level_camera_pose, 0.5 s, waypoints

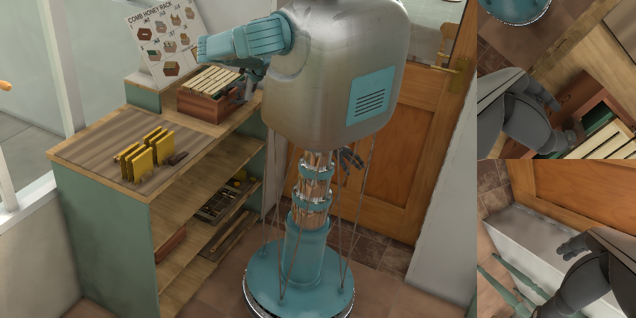R 506 1168 1573, 54 52 -66, 63 27 73, 96, tips 15 -12 123, 21 106 124, 4 106 125. L -7 908 1708, -78 39 48, -33 -92 20, 20, tips 15 -24 124, 15 -74 125, 6 -43 74. Base. Camera 1822, 2 58 81, 100 -3 0
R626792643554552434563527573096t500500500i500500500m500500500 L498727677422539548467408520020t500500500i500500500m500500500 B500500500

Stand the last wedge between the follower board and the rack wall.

L500716676422540548466408521022t499503500m500500499
